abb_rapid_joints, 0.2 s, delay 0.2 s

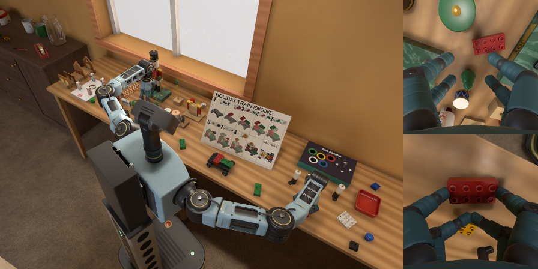R joints 92 61 -101 70 -86 81 61, 531 -444 25, 0 0 -100, -61 79 0, 56, tips 19 -34 130, 19 39 131, -19 5 123, -19 -5 123. L joints 127 87 -126 75 -92 93 24, 393 614 89, -5 6 -100, 80 60 0, 44, tips 19 30 131, 19 -30 131, -19 -30 131, -19 30 131. Torso joints 563. Base. Camera -254 -585 1163, 47 50 -73, 75 -66 3
T_ROB_R: MoveAbsJ [91.8,61.1,-101.1,70.3,-86.0,81.1,61.0], vmax, fine, tool0;
T_ROB_R: g_MoveTo 56.1;
T_ROB_R: Set_thumb [19.1,-33.7,130.2];
T_ROB_R: Set_index [18.6,38.6,131.2];
T_ROB_R: Set_middle [-18.6,5.0,123.1];
T_ROB_R: Set_ring [-18.6,-5.0,123.1];
T_ROB_L: MoveAbsJ [127.4,86.9,-126.1,75.1,-92.4,93.4,24.5], vmax, fine, tool0;
T_ROB_L: g_MoveTo 44.1;
T_ROB_L: Set_thumb [18.6,30.1,131.0];
T_ROB_L: Set_index [18.6,-30.2,131.2];
T_ROB_L: Set_middle [-18.6,-30.0,131.0];
T_ROB_L: Set_ring [-18.6,30.0,131.1];
Set_torso [562.9];
Set_base [0.0,0.0,0.0];

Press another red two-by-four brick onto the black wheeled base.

T_ROB_R: MoveAbsJ [98.4,62.7,-98.2,80.9,-86.2,89.8,60.8], vmax, fine, tool0;
T_ROB_R: g_MoveTo 41.6;
T_ROB_R: Set_thumb [18.9,4.2,115.9];
T_ROB_R: Set_index [18.6,-17.5,104.2];
T_ROB_R: Set_middle [-18.6,-15.9,110.1];
T_ROB_R: Set_ring [-18.6,15.9,110.1];
T_ROB_L: g_MoveTo 44.0;
T_ROB_L: Set_thumb [18.6,30.0,130.9];
T_ROB_L: Set_index [18.6,-30.1,131.3];
T_ROB_L: Set_middle [-18.6,-30.2,131.0];
T_ROB_L: Set_ring [-18.6,30.0,131.0];
Set_base [0.0,0.1,0.0];
